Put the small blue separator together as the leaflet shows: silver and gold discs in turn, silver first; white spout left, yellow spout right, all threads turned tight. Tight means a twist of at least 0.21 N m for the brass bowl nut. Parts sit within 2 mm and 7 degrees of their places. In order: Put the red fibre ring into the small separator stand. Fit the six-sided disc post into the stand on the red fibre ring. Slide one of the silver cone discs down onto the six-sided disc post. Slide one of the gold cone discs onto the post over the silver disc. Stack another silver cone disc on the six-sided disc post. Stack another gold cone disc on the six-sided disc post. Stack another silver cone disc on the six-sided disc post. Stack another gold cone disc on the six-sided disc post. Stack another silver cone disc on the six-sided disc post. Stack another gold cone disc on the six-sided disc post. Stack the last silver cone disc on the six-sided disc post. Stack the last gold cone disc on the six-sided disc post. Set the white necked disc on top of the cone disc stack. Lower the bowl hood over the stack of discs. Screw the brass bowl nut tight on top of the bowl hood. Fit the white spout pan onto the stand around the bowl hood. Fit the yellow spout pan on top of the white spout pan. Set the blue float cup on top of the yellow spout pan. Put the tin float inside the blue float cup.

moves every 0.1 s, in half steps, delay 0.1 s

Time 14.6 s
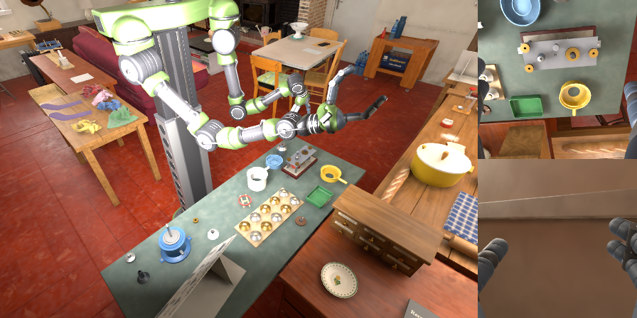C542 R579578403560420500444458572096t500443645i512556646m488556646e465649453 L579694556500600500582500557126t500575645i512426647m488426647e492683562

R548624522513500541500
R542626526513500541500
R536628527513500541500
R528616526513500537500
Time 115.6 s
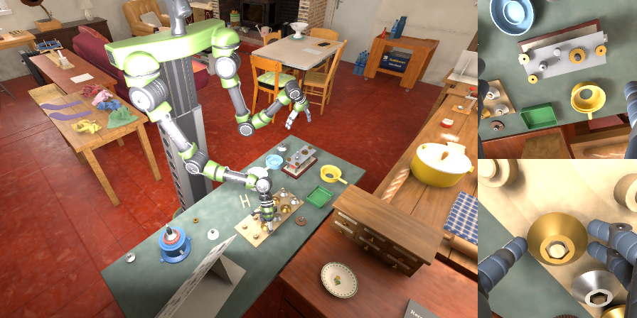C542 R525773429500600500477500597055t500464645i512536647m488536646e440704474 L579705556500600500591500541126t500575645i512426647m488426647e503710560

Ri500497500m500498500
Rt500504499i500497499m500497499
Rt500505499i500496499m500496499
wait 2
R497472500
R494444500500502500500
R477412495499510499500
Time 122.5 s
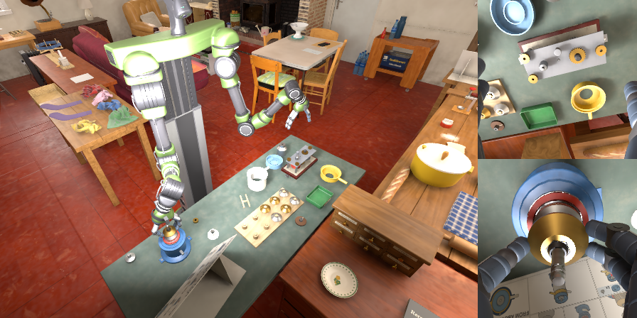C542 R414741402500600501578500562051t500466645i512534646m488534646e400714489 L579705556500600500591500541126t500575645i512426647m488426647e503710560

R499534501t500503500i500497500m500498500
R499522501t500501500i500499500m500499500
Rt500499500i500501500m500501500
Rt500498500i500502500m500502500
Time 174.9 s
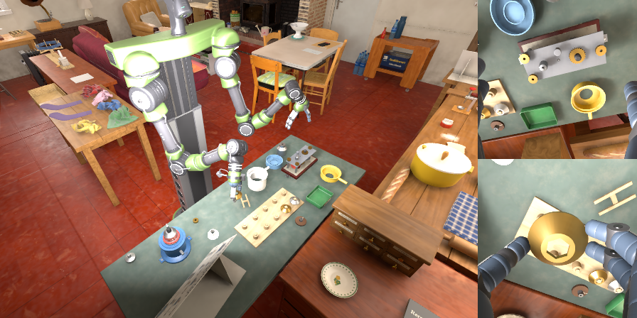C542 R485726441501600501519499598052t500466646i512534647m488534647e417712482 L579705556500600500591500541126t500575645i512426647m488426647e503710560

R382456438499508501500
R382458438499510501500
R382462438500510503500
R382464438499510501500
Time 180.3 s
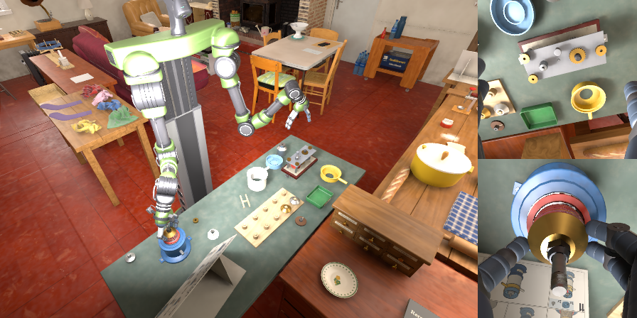C542 R414742402499600500532500595053t500465646i512534647m488535647e398713497 L579705556500600500591500541126t500575645i512426647m488426647e503710560

Rt500497500m500503500
hold
hold
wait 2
R499476501
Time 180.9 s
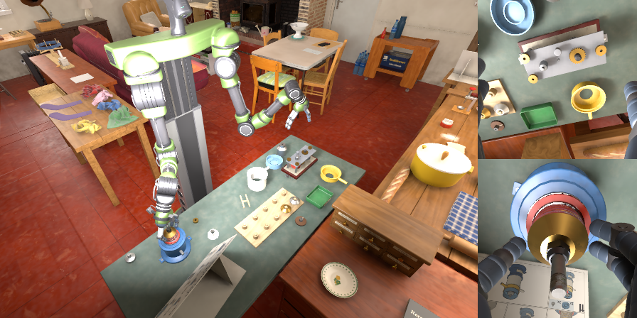C542 R414742402499600500532500595060t500461646i512538647m488538647e398713498 L579705556500600500591500541126t500575645i512426647m488426647e503710560

R499452501
R500428500
R508420500501498499500t500499500i500501500m500501500
R541430498501494499500
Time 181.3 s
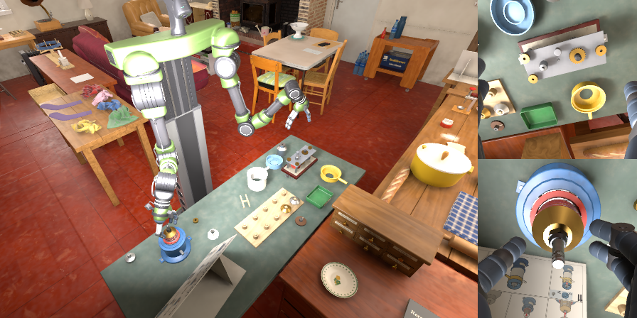C542 R414734402499600500532501595061t500461646i512538647m488538647e398713495 L579705556500600500591500541126t500575645i512426647m488426647e503710560

R578446498501490499500
R610474499501488499500t500499500i500501500
R626494500500488497500
R632512500500488497500
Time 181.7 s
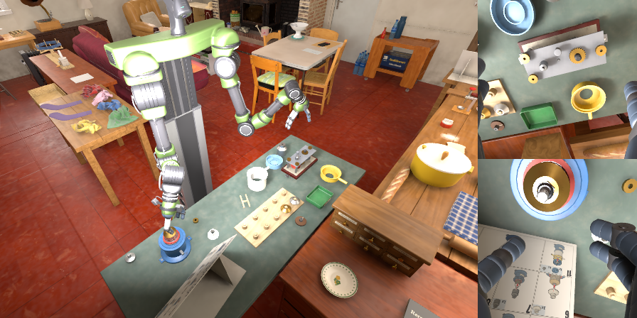C542 R427726402499600500527500596062t500460646i512539647m488539647e401714487 L579705556500600500591500541126t500575645i512426647m488426647e503710560

R629520500499488499500
R613524499499488499500
R593522499500490497500
R559514499
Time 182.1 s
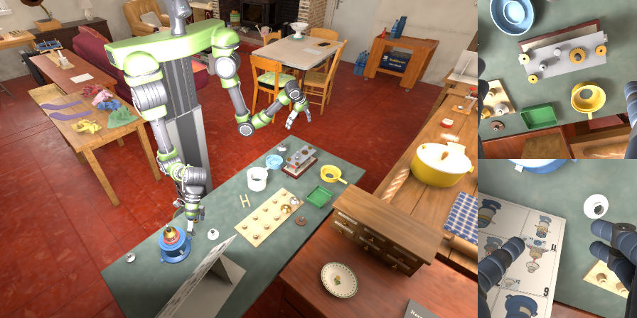C542 R448730401499600500520500598063t500460646i512539647m488539647e405713481 L579705556500600500591500541126t500575645i512426647m488426647e503710560

R528506500
hold
R499500501500500500500
hold
hold
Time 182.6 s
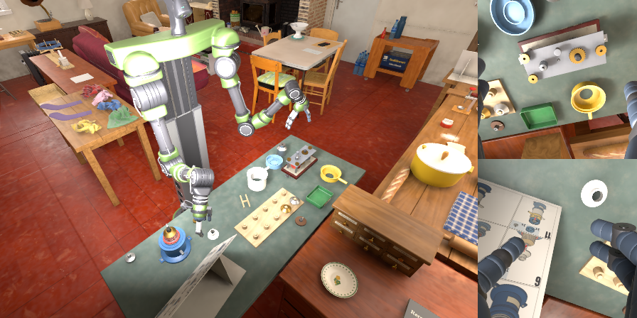C542 R454731401500600500519500598063t500460646i512539647m488539647e408713478 L579705556500600500591500541126t500575645i512426647m488426647e503710560

hold
B499503500
B497510500
R499498501 B494521500
B490533499
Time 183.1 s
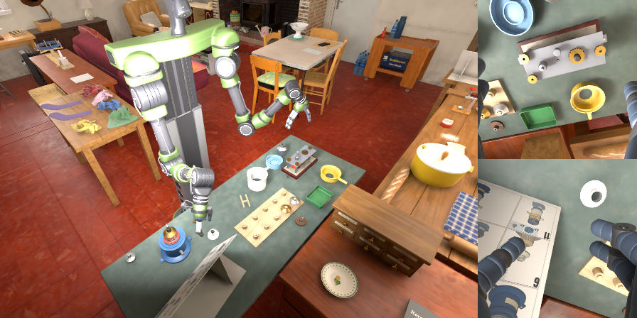C542 R454731402500600501519499598063t500460646i512539647m488539647e409713480 L579705557500600500591500541126t500575645i512426647m488426647e504710562

B486543499
B484552499
B482558499
B481563499
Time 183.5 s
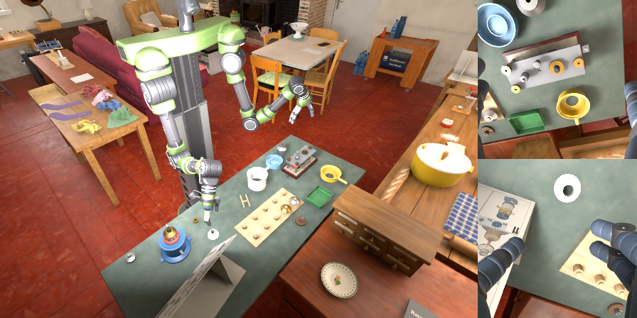C542 R462731418500600500519500598063t500460646i512539647m488539647e417713495 L588705572500600500591500541126t500575645i512426647m488426647e512710577

B480565499
B480565499
B480564499
B481560499
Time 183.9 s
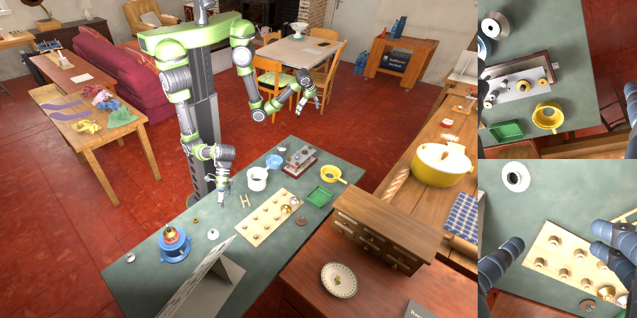C542 R476731442500600500519500598063t500460646i512539647m488539647e430713520 L601705596500600500591500541126t500575645i512426647m488426647e526710601

B483555499
B486547499
B489538499
B492527499
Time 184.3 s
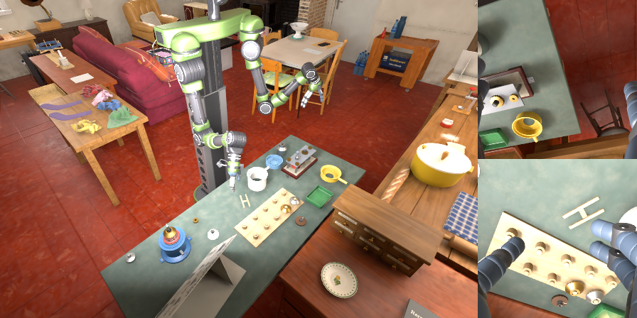C542 R487731464500600500519500598063t500460646i512539647m488539647e442713541 L613705618500600499591500540126t500575645i512426647m488426647e538710622

B495515500
hold
hold
hold
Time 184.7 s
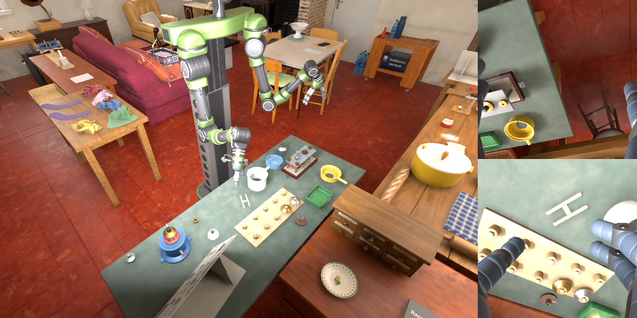C542 R491731471500600500520500598063t500460646i512539647m488539647e445713548 L617705624500600500591500540126t500575645i512426647m488426647e542710629

hold
hold
hold
hold
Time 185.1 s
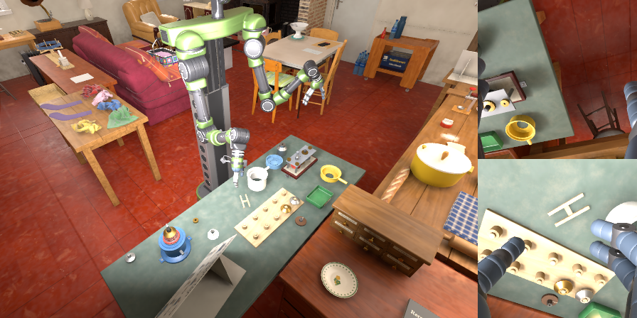C542 R490731470500600500520500598063t500460646i512539647m488539647e445713548 L616705623500600500592500540126t500575645i512426647m488426647e541710629

hold
hold
R534502499500496500500
R575506500500494500500
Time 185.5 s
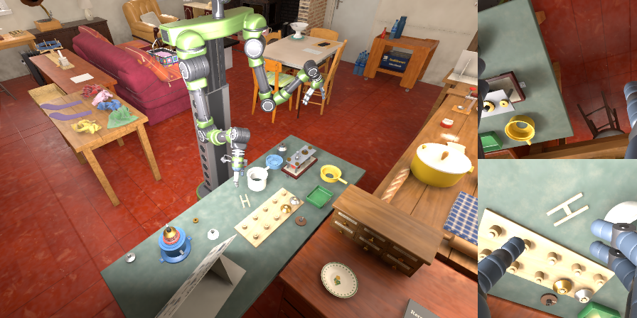C542 R491731470500600500520500598063t500460646i512539647m488539647e445713548 L617705624500600500591500540126t500575645i512426647m488426647e541710629

R613510500500490500500
R632514499500488500500
R639518500499488499500
R640520499499488499500
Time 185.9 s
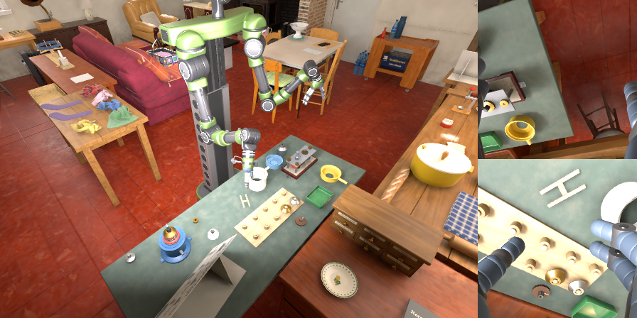C542 R506733470499600500515500599063t500460646i512539647m488539647e452711543 L617705624500600500591500540126t500575645i512426647m488426647e541710629

R639522500500488497500
R637526499500486497500
R636530500500486497500
R636536500499488499500
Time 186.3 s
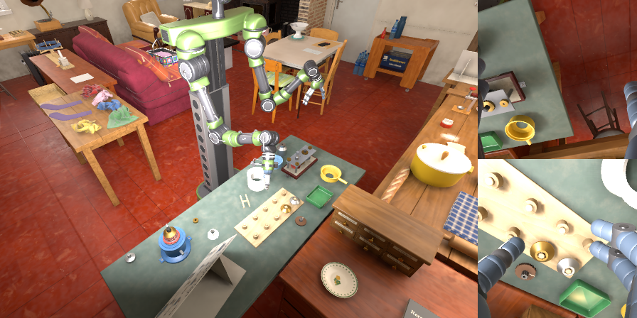C542 R530737470500600500508500600063t500460646i512539647m488539647e465707536 L617705624500600500591500540126t500575645i512426647m488426647e541710629

R633544500500488500500
R626554499500488500500
R615570499500488497500
R600582499500488497500
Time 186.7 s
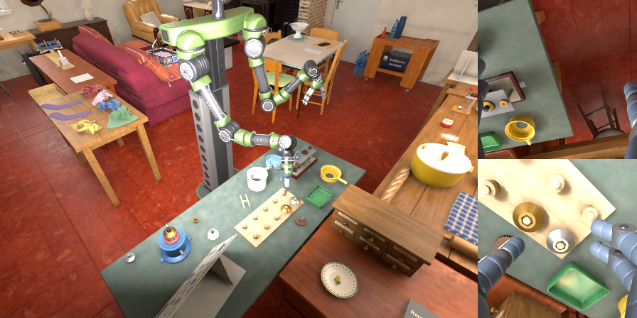C542 R550743470499600500501500600063t500460646i512539647m488539647e480700531 L617705624500600500591500540126t500575645i512426647m488426647e541710629

R566588500500488497500
R535582501500490497500
R508558500
hold
